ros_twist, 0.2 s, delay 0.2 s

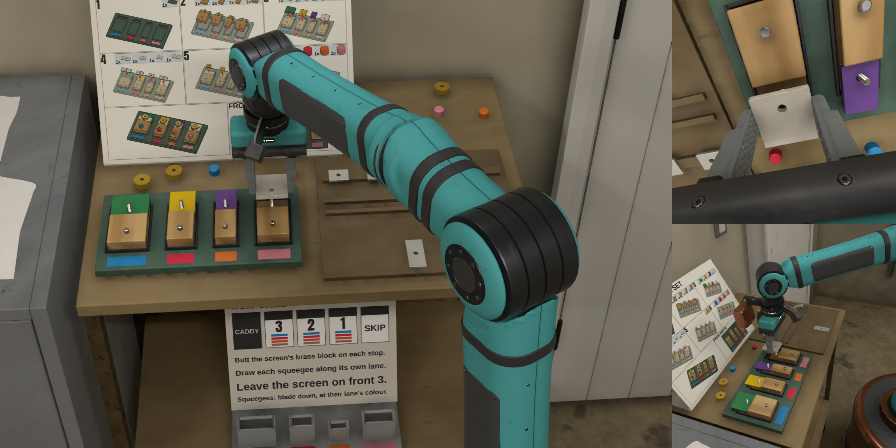R 658 107 63, 0 0 -100, 31 95 0, 48. Camera -591 485 1211, 68 -26 -69, -37 -93 -1

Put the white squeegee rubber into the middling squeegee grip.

twist: {linear: {x: 0.000, y: 0.000, z: -0.021}, angular: {x: 0.00, y: 0.00, z: 0.00}}
gripper: {position: 0.038}
